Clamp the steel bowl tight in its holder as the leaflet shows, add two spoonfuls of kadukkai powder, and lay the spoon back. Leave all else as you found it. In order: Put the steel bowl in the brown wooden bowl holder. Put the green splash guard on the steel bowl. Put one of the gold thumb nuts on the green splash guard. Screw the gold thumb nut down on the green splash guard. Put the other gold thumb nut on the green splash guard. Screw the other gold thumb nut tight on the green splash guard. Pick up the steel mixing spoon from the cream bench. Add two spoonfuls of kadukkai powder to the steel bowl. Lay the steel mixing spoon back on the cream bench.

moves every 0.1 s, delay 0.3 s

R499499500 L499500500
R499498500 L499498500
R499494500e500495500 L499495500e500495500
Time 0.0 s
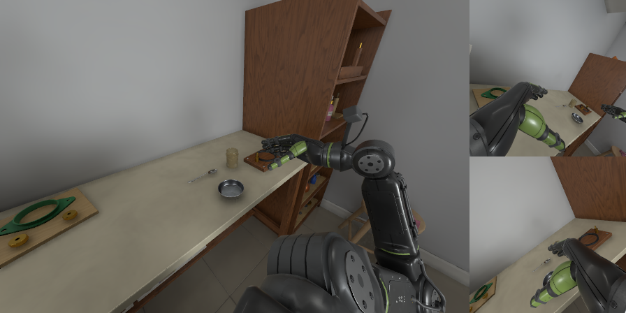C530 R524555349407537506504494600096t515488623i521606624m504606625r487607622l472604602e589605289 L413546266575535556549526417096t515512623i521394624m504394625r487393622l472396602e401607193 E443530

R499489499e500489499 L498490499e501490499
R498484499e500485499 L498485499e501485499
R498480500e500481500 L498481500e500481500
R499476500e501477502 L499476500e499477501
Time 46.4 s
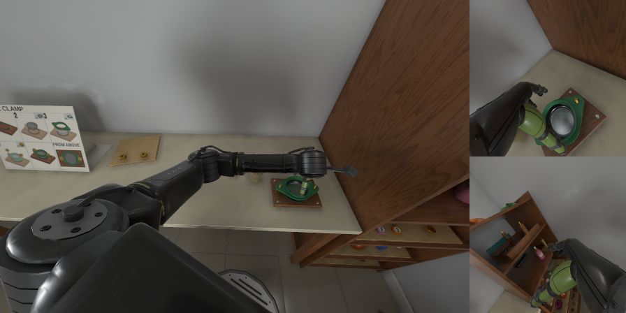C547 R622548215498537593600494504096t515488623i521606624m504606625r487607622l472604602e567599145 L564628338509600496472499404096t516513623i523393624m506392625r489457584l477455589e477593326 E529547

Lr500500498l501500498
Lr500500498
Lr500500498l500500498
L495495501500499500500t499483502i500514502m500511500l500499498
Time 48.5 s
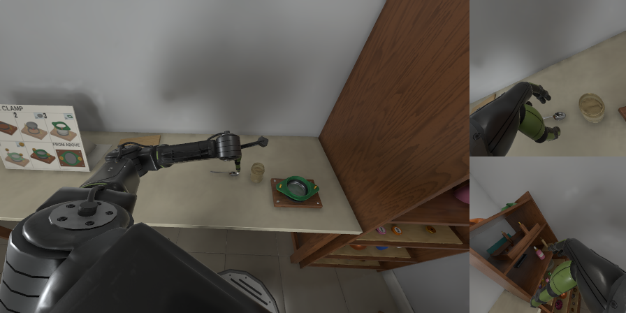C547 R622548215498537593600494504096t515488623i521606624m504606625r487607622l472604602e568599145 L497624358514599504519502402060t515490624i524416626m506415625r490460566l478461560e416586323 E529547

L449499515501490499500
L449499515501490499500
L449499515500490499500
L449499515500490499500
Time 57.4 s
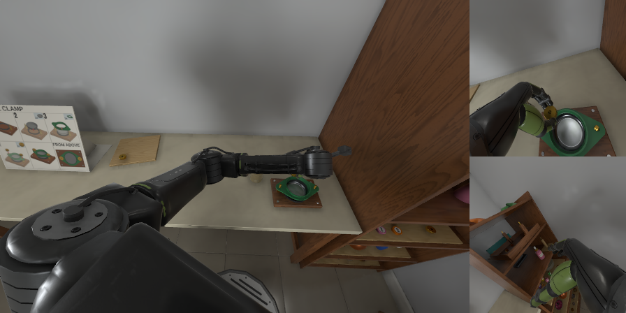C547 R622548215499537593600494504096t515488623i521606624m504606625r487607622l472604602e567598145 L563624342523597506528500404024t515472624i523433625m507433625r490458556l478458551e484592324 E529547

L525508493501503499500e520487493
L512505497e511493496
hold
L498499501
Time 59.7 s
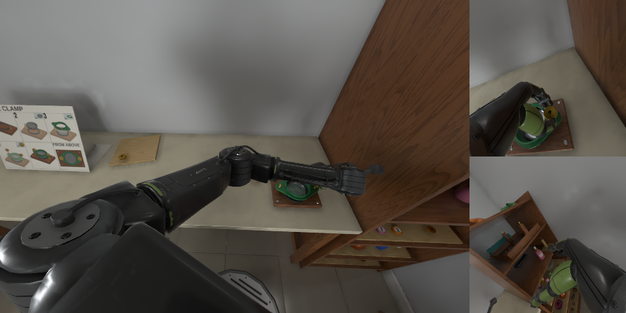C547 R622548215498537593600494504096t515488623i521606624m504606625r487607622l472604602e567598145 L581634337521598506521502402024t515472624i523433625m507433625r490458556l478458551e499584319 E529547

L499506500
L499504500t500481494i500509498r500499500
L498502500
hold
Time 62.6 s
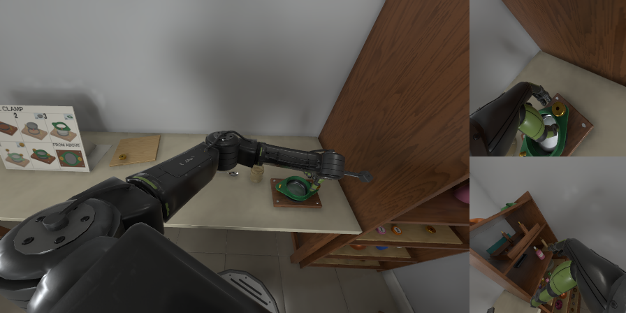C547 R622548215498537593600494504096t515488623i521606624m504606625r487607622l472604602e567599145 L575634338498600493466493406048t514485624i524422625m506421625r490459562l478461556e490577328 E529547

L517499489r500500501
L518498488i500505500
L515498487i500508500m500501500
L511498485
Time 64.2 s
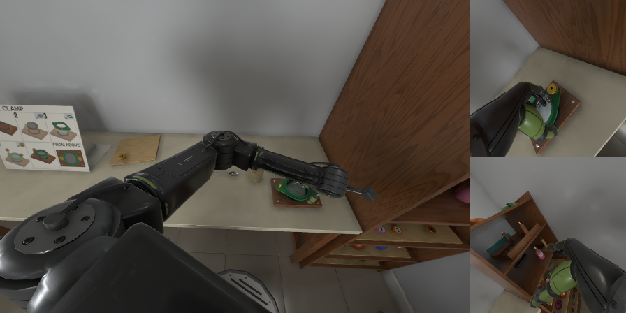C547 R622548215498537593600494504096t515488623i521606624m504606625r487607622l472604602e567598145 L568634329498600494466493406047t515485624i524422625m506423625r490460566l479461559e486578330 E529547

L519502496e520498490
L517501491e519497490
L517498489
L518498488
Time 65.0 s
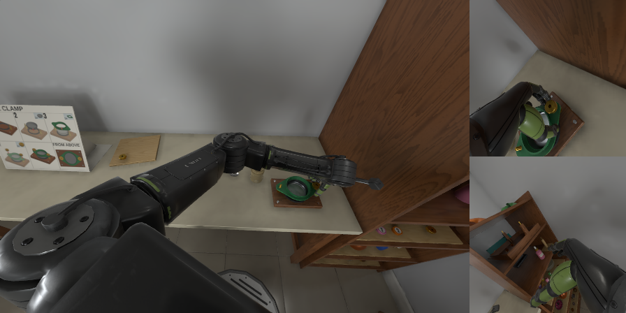C547 R622548215498537593600494504096t515488623i521606624m504606625r487607622l472604602e567599145 L581635332497600494467493406051t515485624i524419626m505417626r490460566l479461559e498577323 E529547

L493501480m500515497
L486502480m499516497
L475500487m498511498
L469496495m499499501e478500515
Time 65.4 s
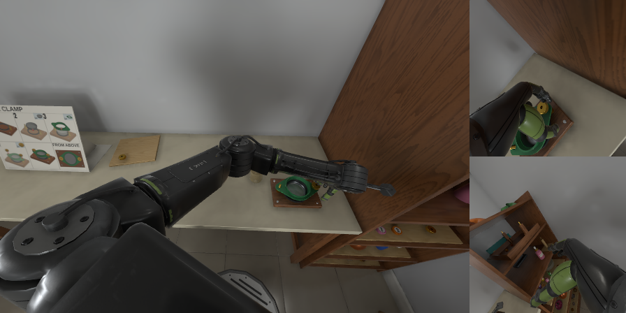C547 R622549215498537593600494504096t515488623i521606624m504606625r487607622l472604602e566599145 L583634326498600494465494406052t515485624i524422625m508414626r490460566l479461559e499578321 E529547

L467497511m500495502e473497518
L471499526m500494502e472496517
L485499532
L501499530
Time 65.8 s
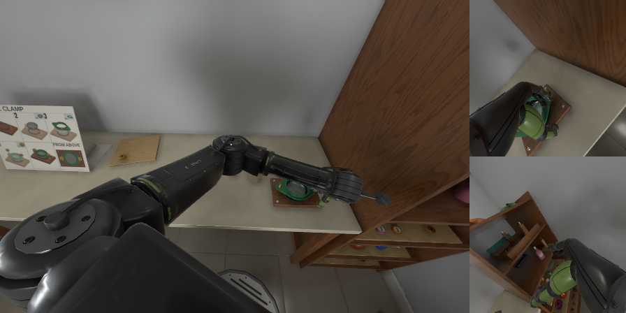C547 R622548215498537593600494504096t515488623i521606624m504606625r487607622l472604602e567598145 L573634322498600494466494406046t515485624i524422625m506426624r490460566l479461559e490578328 E529547

L513501519
L518503506
L519502496
L517500491
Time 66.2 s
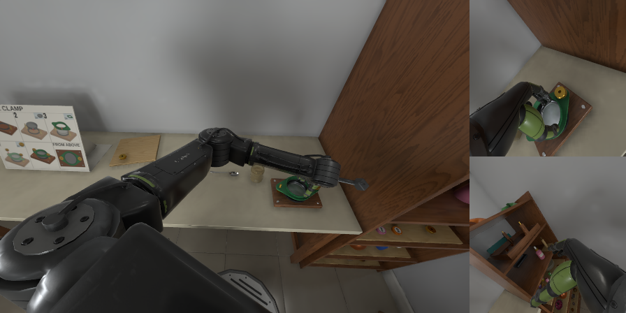C547 R622548215498537593600494504096t515488623i521606624m504606625r487607622l472604602e567599145 L570634335498600493466493406048t515485624i524422625m506422626r490460566l479461559e487577329 E529547

L517499489
L518499488
L515498487i500507500
L511498485
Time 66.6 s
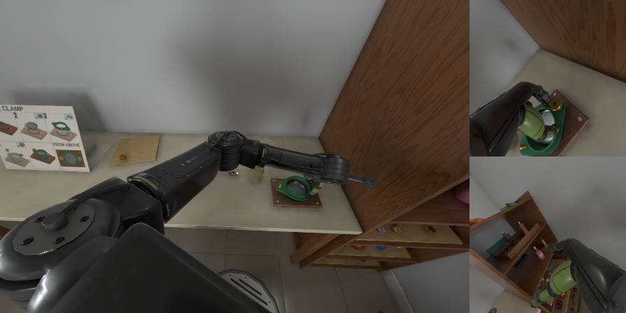C547 R622548215498537593600494504096t515488623i521606624m504606625r487607622l472604602e567599145 L577635334497600494467493406050t515485624i523417625m506422626r490460566l479461559e495578325 E529547

L505499483i500502500m501508499
L500500482i500499500m501511498e504499497
L493501480m500513498
L486501481m499515497
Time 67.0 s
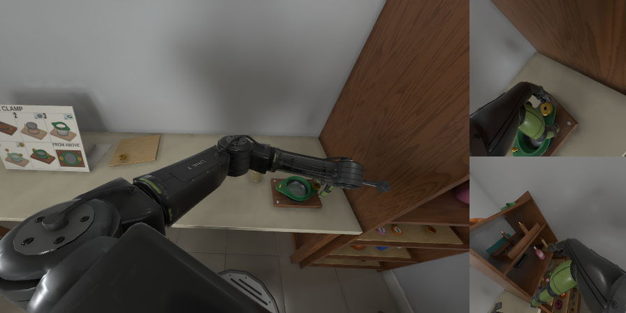C547 R622548215498537593600494504096t515488623i521606624m504606625r487607622l472604602e567599145 L583634330498600494466494406052t515485624i524423625m506413626r490460566l479461559e499578321 E529547

L475500487m498510498
L469496495m499499501
L467497511m500495502
L471498526m500494501e472497517
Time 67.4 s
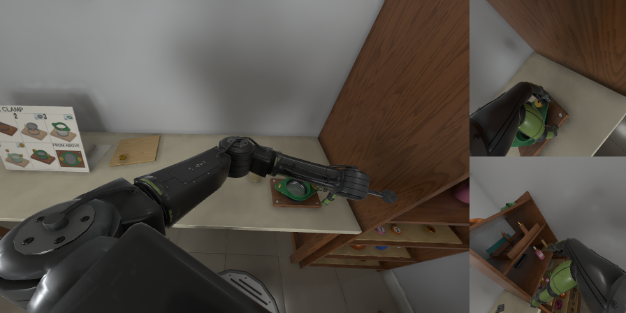C547 R622549215498537593600494504096t515488623i521606624m504606625r487607622l472604602e566599146 L580635323498600494466494406046t515485624i524422625m507426624r490460566l479461559e496579324 E529547

L485499532e482494512
L501500530e497494504
L513501519
L519502506
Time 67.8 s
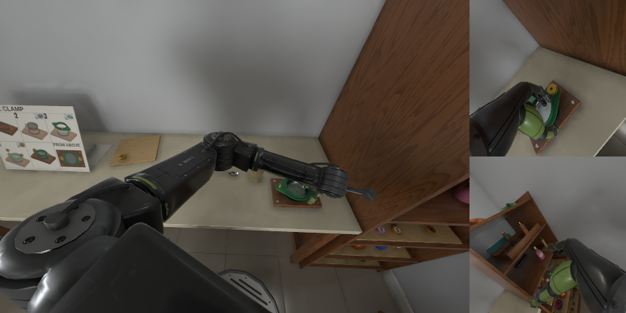C547 R622548215498537593600494504096t515488623i521606624m504606625r487607622l472604602e567599145 L568634329498600494466493406048t515485624i524422625m506422625r490460566l479461559e486578330 E529547

L519502496
L517501491
L517499489
L517499488i501504500
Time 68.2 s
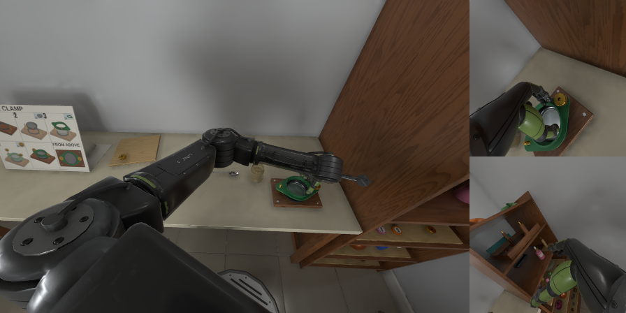C547 R622548215498537593600494504096t515488623i521606624m504606625r487607622l472604602e567598145 L574635335497600493466493406048t515485624i524422625m506421625r490460566l479461559e491577327 E529547

L514499487i501507499
L510499485
L505500484i500501500m501506500
L501502483m501509500
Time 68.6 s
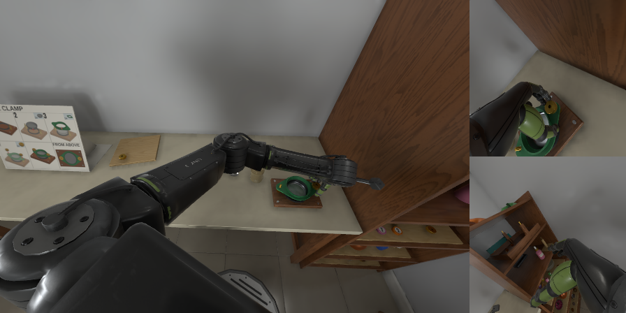C547 R622548215498537593600494504096t515488623i521606624m504606625r487607622l472604602e567598145 L581635332497600494467494406051t515485624i524420625m505418625r490460566l479461559e498577323 E529547

L494502480i499499500m501513499
L487502479m499516499e495502503
L475500486i500499500m498514498e486501510
L468496495m499501500e478500515
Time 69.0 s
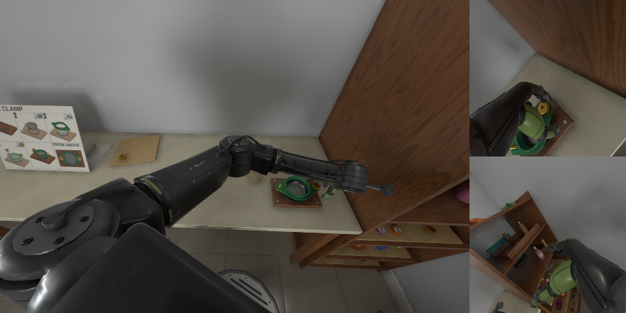C547 R622548215498537593600494504096t515488623i521606624m504606625r487607622l472604602e567598145 L584634327498600495466494406052t515485624i524423625m508412626r490460566l479461559e499578321 E529547

L466497511m500496500
L471499526m500494501
L486499532
L500499530
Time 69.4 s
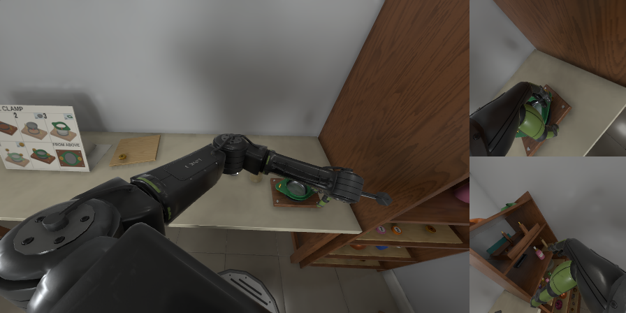C547 R622548215498537593600494504096t515488623i521606624m504606625r487607622l472604602e567598145 L573634322498600494466494406046t515485624i524422625m506426625r490460566l479461559e490578328 E529547

L504499518
L501499506
hold
hold
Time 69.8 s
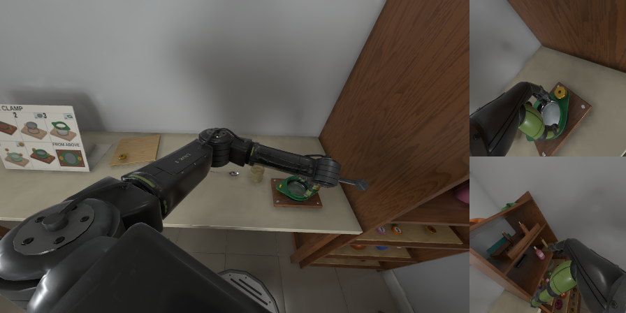C547 R622548215498537593600494504096t515488623i521606624m504606625r487607622l472604602e567598145 L569634335498600493466493406048t515485624i524422625m506422625r490460566l479461559e486577330 E529547

hold
L499499500
L504500500
L513502501
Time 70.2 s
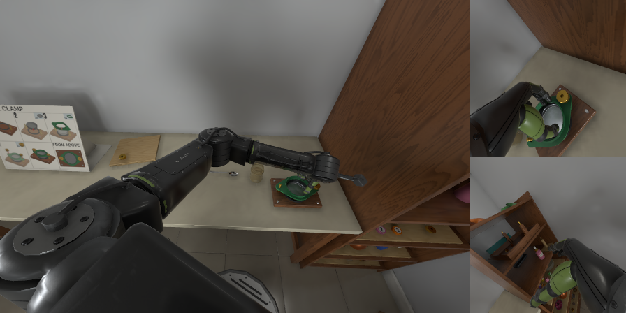C547 R622548215498537593600494504096t515488623i521606624m504606625r487607622l472604602e567598145 L569634335498600494466493406048t515485624i524422625m506422625r490460566l479461559e486577330 E529547

L518503498
L517502493
L516500490e518497490
L518499489
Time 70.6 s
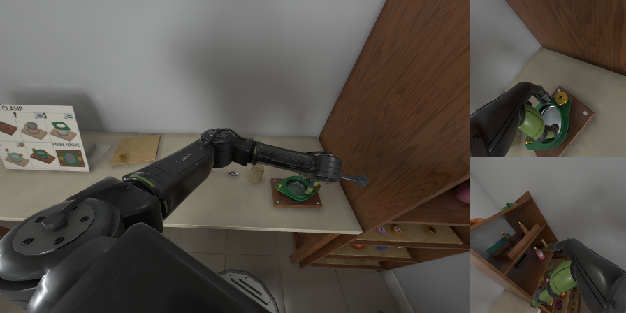C547 R622548215498537593600494504096t515488623i521606624m504606625r487607622l472604602e567598145 L573635335498600493466493406048t515485624i524422625m506422625r490460566l479461559e490578328 E529547

L517499488i501505500
L512500487i500505500
L508501485m501504499
L503502484i500500501m501507499
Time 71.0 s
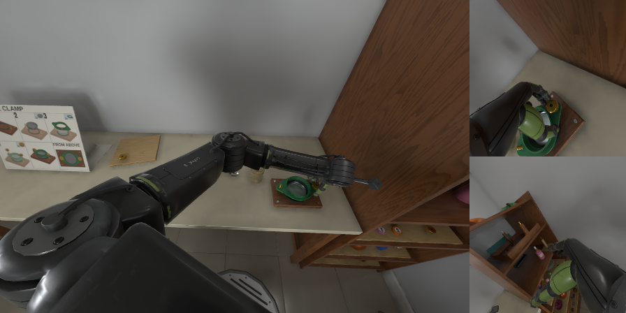C547 R622548215498537593600494504096t515488623i521606624m504606625r487607622l472604602e567599145 L580635333498600494467494406050t515485624i524418625m506420626r490460566l479461559e496577324 E529547

L497502481i500499500m501511499
L490502480m499514499
L480500483m498514498
L472497490m499504499
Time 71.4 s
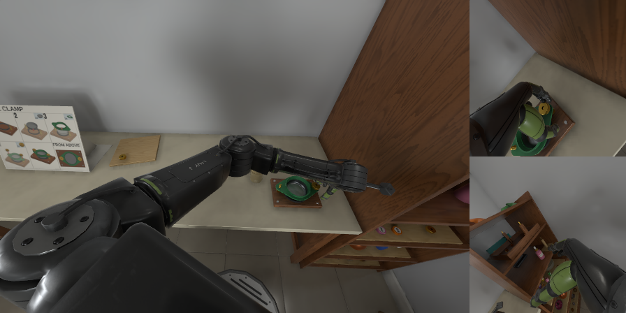C547 R622549215498537593600494504096t515488623i521606624m504606625r487607622l472604602e567599145 L584634327498600494466494406052t515485624i524422626m508412626r490460566l479461559e499577321 E529547

L468496503m500497500e475498517
L467498520m500495501e471495519
L477499530
L494499532
